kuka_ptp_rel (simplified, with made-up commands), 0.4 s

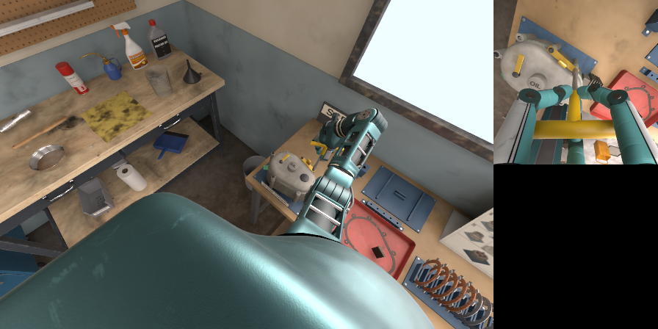R joints -10 45 60 40 -96 107, 600 160 233, 0 0 -100, 1 -100 0, 8, tips 0 -14 150, 9 5 149, -10 6 149. Torso joints 829. Base. Camera 77 49 889, 36 37 -86, 72 -69 0

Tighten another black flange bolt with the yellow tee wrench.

PTP_REL {A1 0.06, A2 0.64, A3 3.86, A4 0.42, A5 -3.46, A6 2.85}
GRIP(22.3)
SET_thumb({thumb_x 0.0, thumb_y 3.1, thumb_z -3.0})
SET_index({index_x -2.2, index_y -1.1, index_z -3.1})
SET_middle({middle_x 3.1, middle_y -2.1, middle_z -4.1})
